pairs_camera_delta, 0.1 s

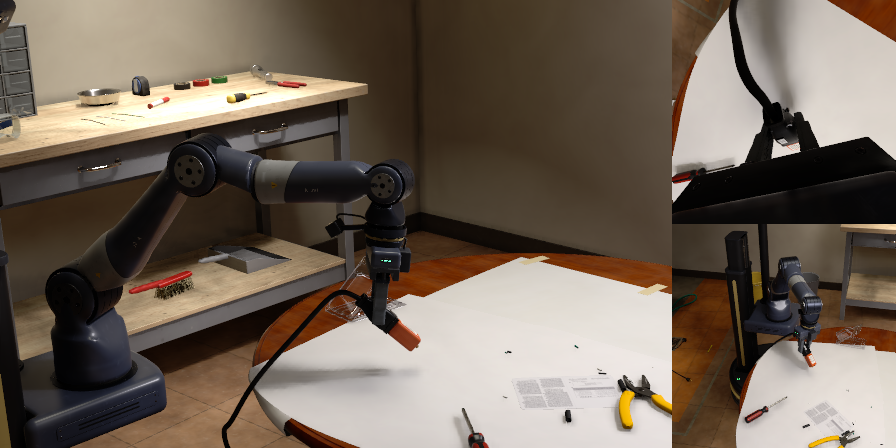R 69 149 1768, -8 97 23, -4 -23 97, 31. Camera 1503, -4 -96 -28

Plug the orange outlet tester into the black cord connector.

position x=+25 y=+13 z=-7 rotation rx=+1.1 ry=+13.0 rz=-7.3 grip=-31
